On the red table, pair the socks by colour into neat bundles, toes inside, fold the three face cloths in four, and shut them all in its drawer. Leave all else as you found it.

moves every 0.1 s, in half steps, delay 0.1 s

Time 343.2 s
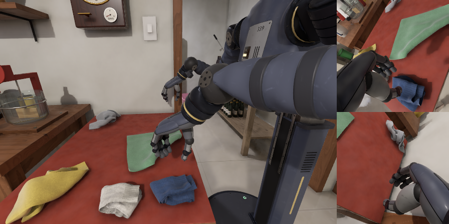C520 R503560468500598518400500498040t515520625i521574626m504575626r488575621l472576610e587532511 L503561339501600500583499444036t514479624i521428625m504428625r488428622l472426609e563499256

L500500498
hold
hold
Re509524479
Re516550455
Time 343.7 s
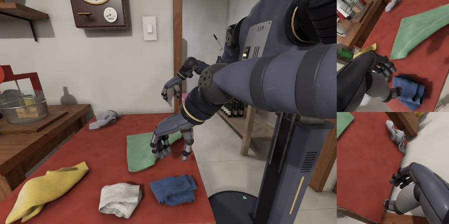C520 R503560468500598518400500497040t515520625i521574626m504575626r488575621l472576610e588534510 L503561338501600500583499444036t514479624i521428625m504428625r488428622l472426609e563499256

Re517560441
Re513560437
Re510556433
Re508552429
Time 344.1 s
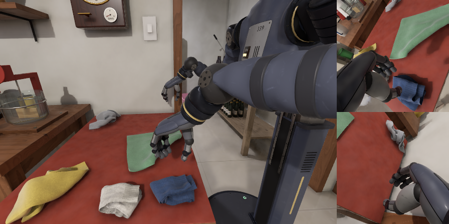C520 R503560468500598518400500498040t515520625i521574626m504575626r488575621l472576610e591546497 L503561338501600500583499444036t514479624i521428625m504428625r488428622l472426609e563499256

Re504548428
R500500500e500544428
Re499528452
hold
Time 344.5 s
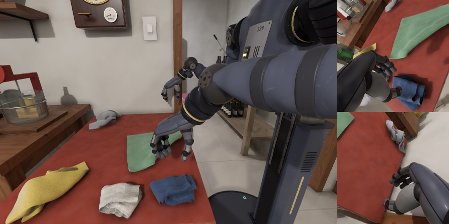C520 R503560468500598517400500498040t515520625i521574626m504575626r488575621l472576610e591555483 L503561338501600500583499444036t514479624i521428625m504428625r488428622l472426609e563499256

hold
R496500494500498500500 L496500504500498502500
R491500486498498500500t500501500i500499500m500499500r500499500l500499500 L490500505500494502500
R480500473498496500500 L480500509500490500500e476508509
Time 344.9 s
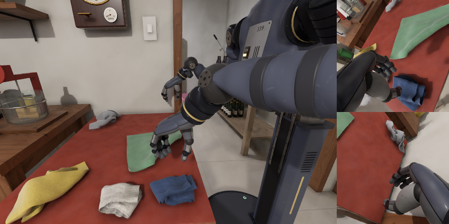C520 R503560468499598518400500497040t515520625i521574626m504575626r488575621l472576610e590555483 L503561339500600500584500445036t514479624i521428625m504428625r488428622l472426609e563499257

R472502461496492500500t500502500r500498500 L473502514500486500500t501499500r500501500l500501500
R465504452496490500500t500501500i500499500m500498500 L465502516500484500500i500501500m500501500
R461504448494490500500t500501500i500499500m500499500r500498500l500499500 L463504518500482500500m499500500
R459504446494488500500t500501500i500498500m500498500 L461502518500482502500t500495500i500502500m500501500
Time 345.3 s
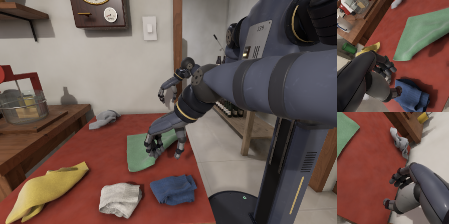C520 R496561459499599515400500491037t515521625i521573626m504573626r488573621l472576610e581557479 L496562342500600500589500454035t515478624i521428625m504428625r488428622l472426609e555503260

R457506444494488500500r500498500l500498500 L463504518500482502500t499500500i499500500
R459508444494488498500t500506499i500497499m500498499 L465506518500482500500t500496500i500502500m500502500
R459508446496488498500t500501500i500499500 L465508518500482500500t500501500i500501500m501500500r500501500l500501500
R459508448496488500500t500501500m500499500 L465508518500484500500m500501500
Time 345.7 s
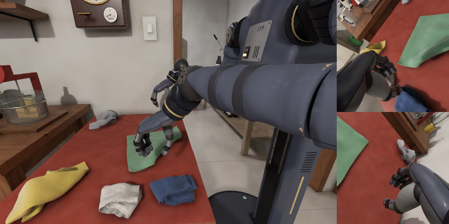C520 R487562447499599511402501482032t515524624i521570625m504571625r488571621l472574610e570558474 L489563346500600500594500467031t515475624i521430625m504430625r488428622l472426609e548509266

R457510448494488500500r500499500l500499500 L467508516500484502500l500501500
R459512448494488500500i500499500m500499500 L469508516498484502500
R459512448496488500500m500499500l500499500 L469510516498486500500
R457512450496488500500 L469510518500486500500
